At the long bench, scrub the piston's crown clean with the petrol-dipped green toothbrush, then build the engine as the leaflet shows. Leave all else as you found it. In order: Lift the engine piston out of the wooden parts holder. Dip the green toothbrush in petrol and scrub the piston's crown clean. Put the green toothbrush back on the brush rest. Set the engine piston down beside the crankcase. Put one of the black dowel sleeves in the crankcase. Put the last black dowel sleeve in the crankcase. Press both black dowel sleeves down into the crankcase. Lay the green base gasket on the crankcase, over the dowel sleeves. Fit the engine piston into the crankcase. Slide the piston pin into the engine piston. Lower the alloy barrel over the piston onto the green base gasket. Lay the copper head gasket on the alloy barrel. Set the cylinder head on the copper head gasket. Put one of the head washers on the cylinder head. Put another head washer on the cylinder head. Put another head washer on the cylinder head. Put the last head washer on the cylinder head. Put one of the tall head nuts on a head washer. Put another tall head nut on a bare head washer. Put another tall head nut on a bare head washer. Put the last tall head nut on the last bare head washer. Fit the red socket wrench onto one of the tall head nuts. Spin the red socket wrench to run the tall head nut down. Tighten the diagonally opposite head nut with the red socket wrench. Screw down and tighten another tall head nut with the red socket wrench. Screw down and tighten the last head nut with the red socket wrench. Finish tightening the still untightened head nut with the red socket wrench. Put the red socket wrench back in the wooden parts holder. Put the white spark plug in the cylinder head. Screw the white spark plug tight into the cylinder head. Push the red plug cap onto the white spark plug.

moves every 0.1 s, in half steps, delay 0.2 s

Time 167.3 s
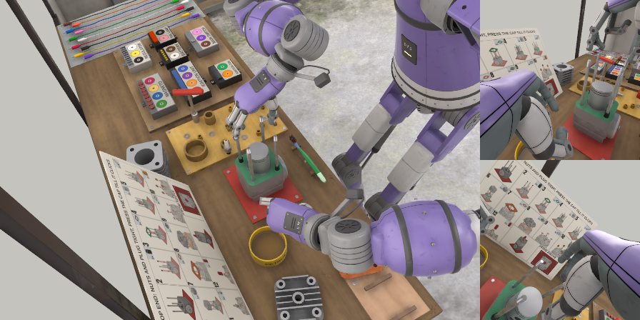C553 R492664394487599504411490456066t515497625i519599625m505556606r490540566e489641469 L508684355501578563597515481016t517475607i517431607m506456574r490459566e603640325

Rm501496488
Rm500499494
Rm500500496
hold
Rm500500498
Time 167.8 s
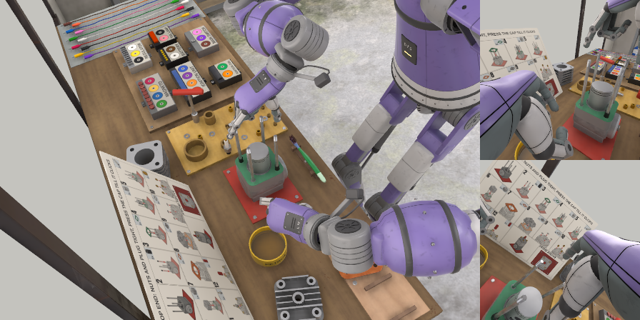C553 R492664394487599504411490456071t515488623i515605623m506543576r490540566e489641469 L508685355501578563597515481016t517475607i517431607m506456574r490459566e603640325

hold
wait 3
R497498512503492499500t500509502i499491502e491482518
R493494527506484500500t500514502i499485502e481466540
R486486544510474502500t500516501i500482501e480464559
R484484554514466504500t500512500i500487500e485472574
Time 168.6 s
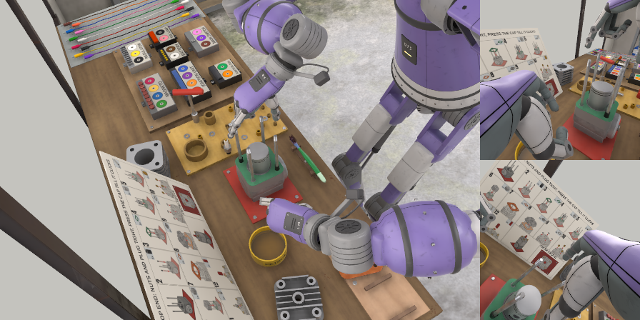C553 R491663396486599505414490450060t515495624i515597625m506543574r490540566e487637473 L508684355500578563597515481016t517475607i517431607m506456574r490459566e603640325

R484486560514464504500t500510500i500488500e491478580
R483492562514464504500t500512500i500487500e496480587
R484502565513464505500t500513500i500487500e505484593
R484510560512464507500t500511500i500488500e512492592
R484524559510464506500t500509500i500496500e521504591
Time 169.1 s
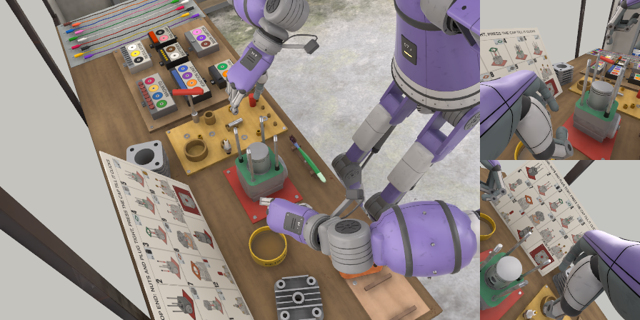C553 R486661413479597512435495424029t515515625i515575625m506543574r490540566e486631495 L508684355500578563597515481016t517475607i517431607m506456574r490459566e603640325

R486532555510464508500t500509500i500496500
R489538554509462510500t501500500i500497500
R489542552508462512500t501506498i501488498m500500498r500500499
R489544547505464513500t500503500i500497500m500501500r500500501
R488548545503464514500t500508499i500495499r500500499
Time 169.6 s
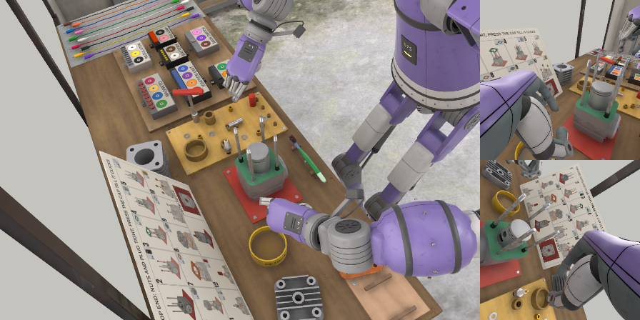C553 R482669427466594511465498406015t515524624i515566625m506543573r490541566e493631519 L508684355500578563597515481016t517475607i517431607m506456574r490459566e603640325

R492550540500464515500t499499501i499504501r500500501
R493550538500464515500t500499500m500500501
R494552536500464515500
R493552534499466517500
R494552530497464518500
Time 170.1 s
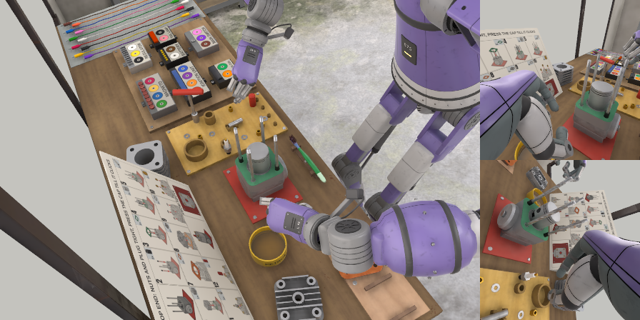C553 R479682438452588498498497400012t515527624i515566625m506544574r490540566e505629537 L508684355500578563597515481016t517475607i517431607m506456574r490459566e603640325

R494552530495464517500
R495552528495466517500
R494552526495466517500
R495552524495466517500
R495552522495464517500
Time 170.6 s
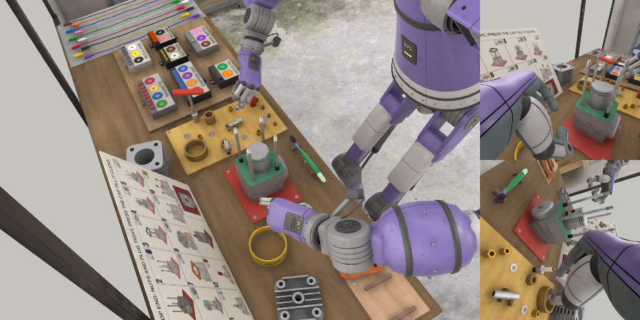C553 R477696445441578478531496405012t515527624i515566625m506544574r490540566e512627543 L508684355500578563597515481016t517475607i517431607m506456574r490459566e603640325

R496552520495466517500
R492548518494468519500e472486478
R496542516496474514500e478496480
R502532512499480508500
R503516503498490504500
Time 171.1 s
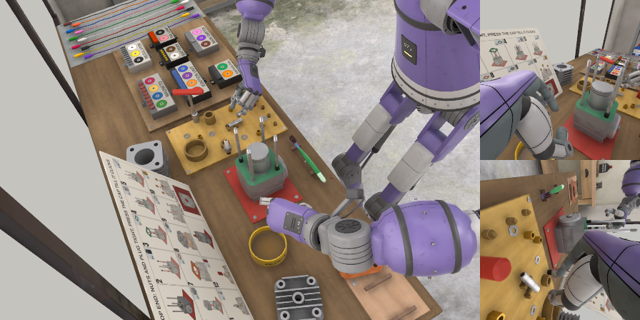C553 R475709450439567456558499418012t515527624i515566625m506544574r490540566e507624540 L508684355500578563597515481016t517475607i517431607m506456574r490459566e603640325

hold
R500502500
hold
R500502500
R502510501
R502522501
R500532500503500499500
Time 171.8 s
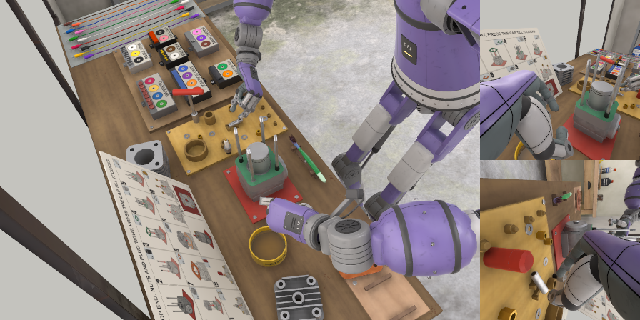C553 R476711450440565453562500421012t515527624i515566625m506544574r490540566e506626539 L508684355501578563597515481016t517475607i517431607m506456574r490459566e603640325

R499534502
R500528500
R502522501
R500510500
hold
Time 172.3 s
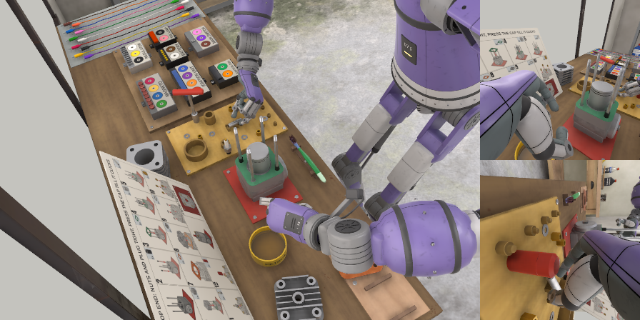C553 R476719450441566454562500421012t515527624i515566625m506544574r490540566e505630536 L508685355501578563597515481016t517475607i517431607m506456574r490459566e603640325

hold
hold
R500500500t500504500i500495500
hold
Rt500504500i501495500
Rt500503500i501494500
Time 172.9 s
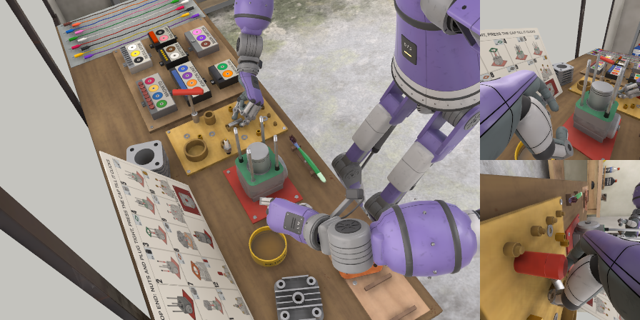C553 R476720450441566454561500421008t515530624i515563626m506544574r490540566e505631536 L508684355501578563597515481016t517475607i517431607m506456574r490459566e603640325

Rt500503500
Rt500503500
Rt500503500i500500499
Rt500504500
hold
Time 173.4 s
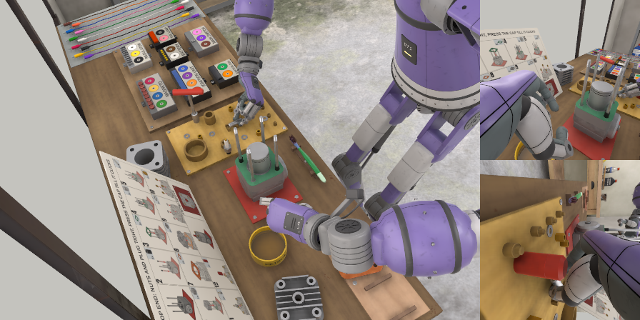C553 R476720450441566454562500421003t516533624i516559626m506544574r490540566e505631536 L508684355501578563597515481016t517475607i517431607m506456574r490459566e603640325

Ri501495499
Rt500508497i501488497m500500497r500500497
Rt501514495i503482494
Rt501516494i503482493m500500497r500500497
Rt500510497i502489496m500500497r500500497
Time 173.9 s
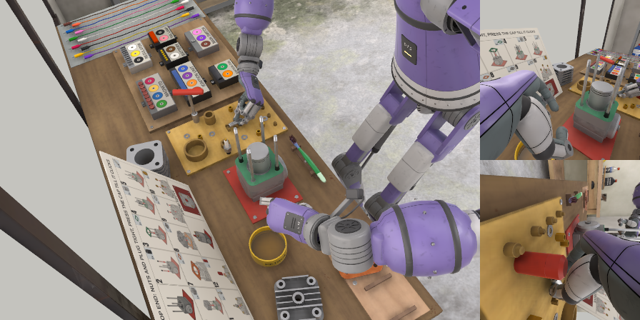C553 R476720450441566454562500421001t516535624i516558625m506544572r490541564e505631536 L508685355501578563597515481016t517475607i517431607m506456574r490459566e603640325

R500492500t500506498i501493498m500500497r500500497
R500478500m500500497r500500497
R500468500m500500497r500500497
R500466500i500493498m500500497
R500474500m500500497r500501498
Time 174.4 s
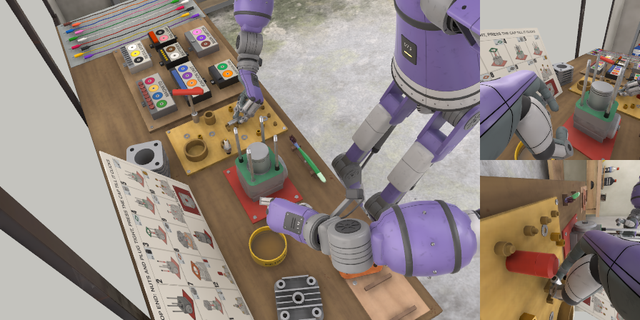C553 R476716450441566454561500421001t516535624i517558626m506544568r490541560e506628538 L508684355501578563597515481016t517475607i517431607m506456574r490459566e603640325

R500486500
R500498500m500501498r500501499
hold
Rr500501499
R503492497498502499500
R511482489499502497500
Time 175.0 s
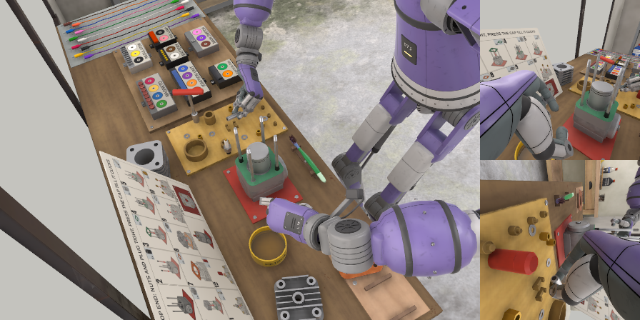C553 R476712450441566454561500421001t515535624i516558626m506545564r490542557e506626539 L508685355501578563597515481016t517475607i517431607m506456574r490459566e603640325

R524474479500504496500
R533472468500504496500
R541474463500504496500
R544476462500504496500
R544480462500506494500
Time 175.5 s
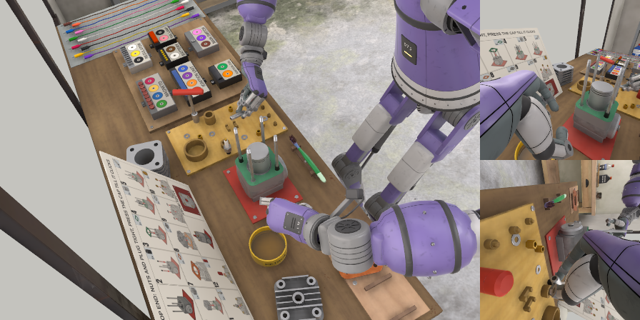C553 R482707445441568455559498419002t515535624i516558626m506545564r490543557e509627541 L508684355501578563597515481016t517475607i517431607m506456574r490459566e603640325

R543480459499506493500
R540480460498506495500
R550478447498506495500
R566472430499508491500e497564466
R574468416500510489500e491580444
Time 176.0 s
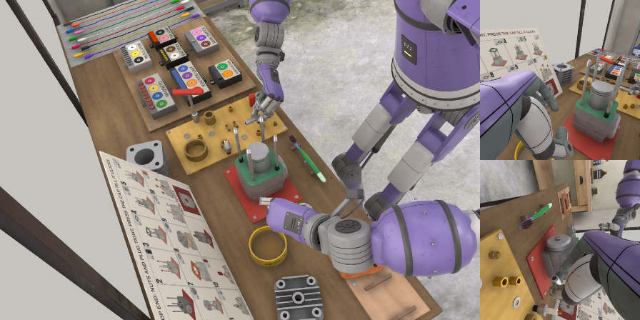C553 R494701434443571459554495416002t515535624i516558626m506545564r490543557e513639540 L508685355501578563597515481016t517475607i517431607m506456574r490459566e603640325

R571468408499510491500e490590424
R555472408498510490500
R530476413499508491500
R505484431500506494500
R485492457500504496500
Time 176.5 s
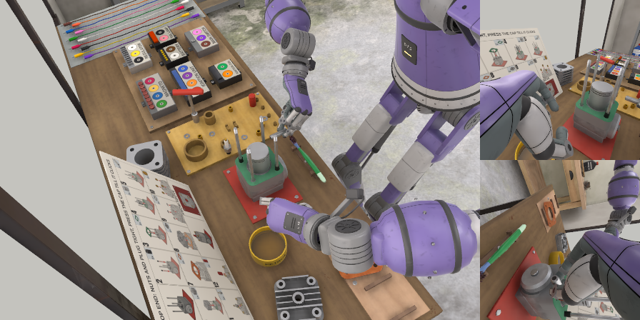C553 R510694411446576463546489412002t515535624i516558626m506545564r490543557e510660520 L508684355501578563597515481016t517475607i517431607m506456574r490459566e603640325

R482496480
hold
hold
R501502498
R495502496
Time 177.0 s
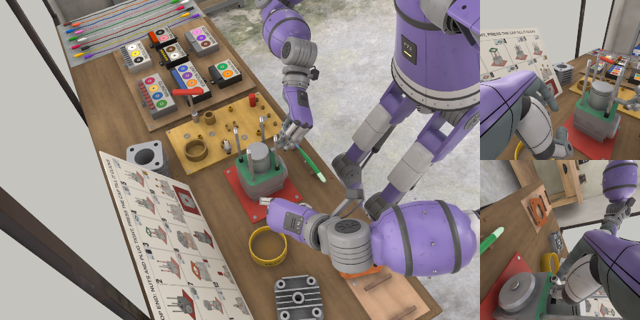C553 R508692403448577464544488411002t515535624i516558626m506545564r490543557e508662514 L508684355501578563597515481016t517475607i517431607m506456574r490459566e603640325

R488502493
R484502491
R486502492501502498500
R486500492
R486498492500500500500
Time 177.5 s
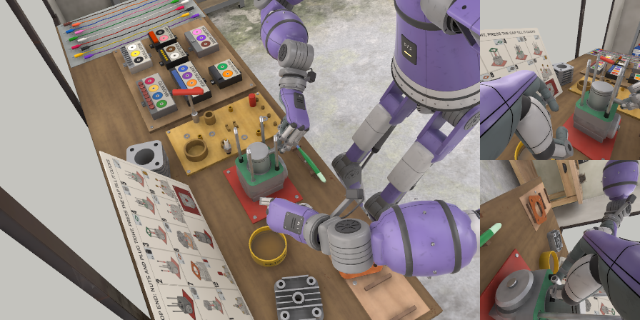C553 R506693401448578465543488411002t515535624i516558626m506545564r490543557e507662512 L508685355501578563597515481016t517475607i517431607m506456574r490459566e603640325

R491500496
hold
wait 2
Rt500503499i501496499
Rt500499500i500499500
Ri500501500
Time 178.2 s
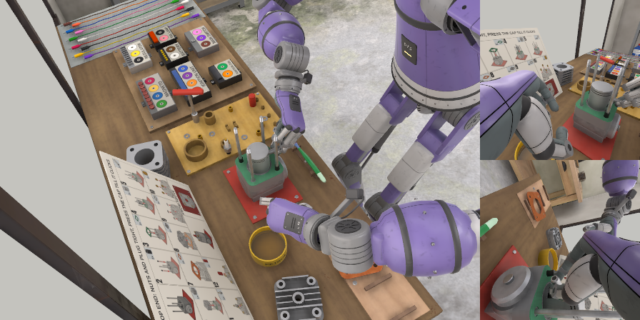C553 R504693400448578465543488411002t515535624i516558626m506545564r490543557e506662511 L508685355501578563597515481016t517475607i517431607m506456574r490459566e603640325

Rt500499500i499502500
Rt500498500i499503500
Rt500497500i499503500
Rt500497500i499505500m500500501r500500501
Rm500500502r500498505
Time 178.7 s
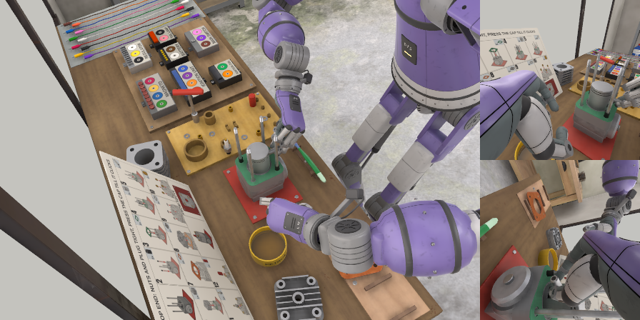C553 R504693400448578465543488411006t515532624i515560626m506545564r490543557e506662511 L508685355501578563597515481016t517475607i517431607m506456574r490459566e603640325

Rm500497505r500499505
Rm500499504r500499506
R507500503i500500499r500499505
R518500509m500500502
R526500515i500499500m500500502
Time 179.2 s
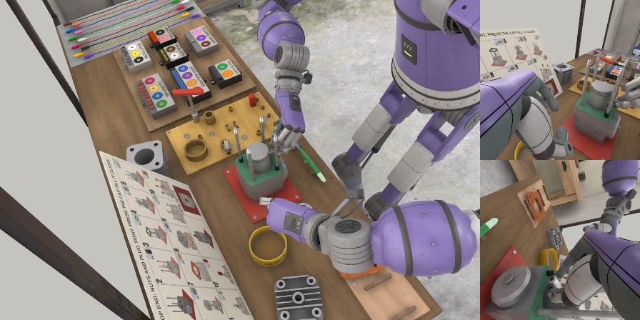C553 R504693400448578465543488411009t515530624i515565626m506543569r490541563e506662512 L508685355501578563597515481016t517475607i517431607m506456574r490459566e603640325

R527500513m500500502
R521500511m500500502
Rm500500502
Rm500500502
Rm500500502
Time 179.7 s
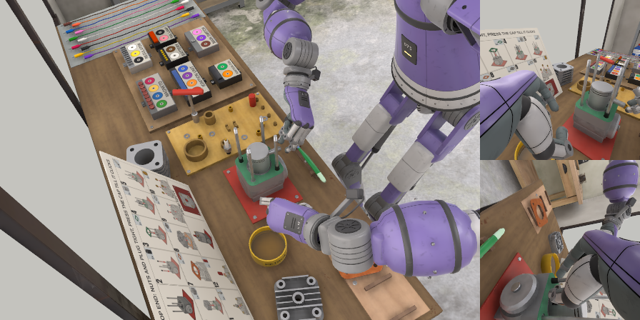C553 R510693403448577464543488411009t515530624i515564626m507543571r490540566e509663514 L508684355501578563597515481016t517475607i517431607m506456574r490459566e603640325

Rm500500502
R500502500498502504500t500505500i501494500
R500502500495508507500
R501504498491514511500i501493500
R503506499486520518500t500504500i501494500
R500504500485520520500t500504500i501494500
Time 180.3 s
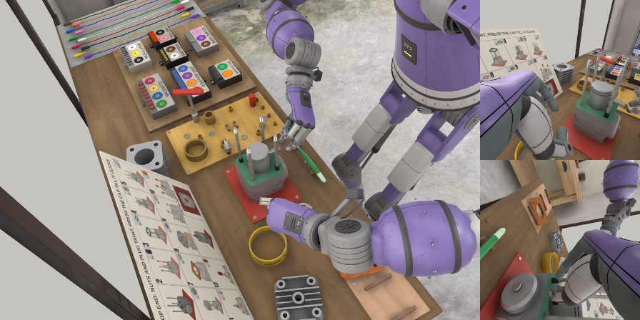C553 R510693403444575465540487409002t515534624i516559626m507543574r490540566e512667514 L508685355501578563597515481016t517475607i517431607m506456574r490459566e603640325

R498502499489516515500t500504500i501494499
R494502498494510510500t500504500
R489500495t500504500
R488496493t500505500
R486496492t500502499i500498499
